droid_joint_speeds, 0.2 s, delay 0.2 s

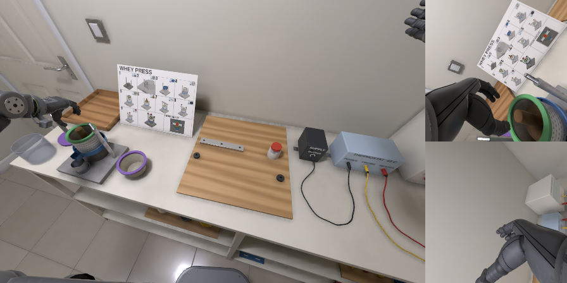R joints 0 123 25 129 -129 63 14, 518 -310 1444, 96 29 0, 28 -90 -33, 81, tips 13 -10 103, 18 89 104, 3 90 105, -11 90 102, -24 88 86. L joints 44 78 -41 82 76 -44 -16, 565 545 1093, 21 25 -95, -96 23 -15, 45, tips 12 -11 105, 20 -68 105, 6 -69 105, -8 -34 55, -18 -33 49. Torso joints 826. Base. Camera 131 5 1494, 66 3 -75, 5 -100 0

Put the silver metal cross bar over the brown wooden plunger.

[0.01, -0.01, 0.00, 0.01, -0.01, 0.01, 0.00, 0.00, 0.000, 0.000, 0.000, 0.000, 0.000, 0.000, 0.000, 0.000, 0.000, 0.000, 0.000, 0.000, 0.000, 0.000, 0.000, 0.22, -0.47, -0.22, 0.07, -0.50, -0.21, 0.52, 0.44, 0.000, 0.000, 0.000, 0.000, 0.000, 0.000, 0.000, 0.000, 0.000, 0.000, 0.000, 0.000, 0.000, 0.000, 0.000, 0.003, 0.000, 0.000, 0.00]
